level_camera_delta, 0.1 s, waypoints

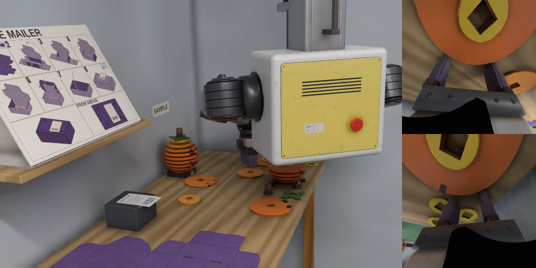R 335 575 1860, 0 100 0, -23 0 97, 44. L 172 576 1821, 0 100 0, 24 0 -97, 74. Base. Camera 592, -1 24 97, 100 5 0

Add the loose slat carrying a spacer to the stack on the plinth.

R494504499500501500500 L506504502500500500500 B500500500
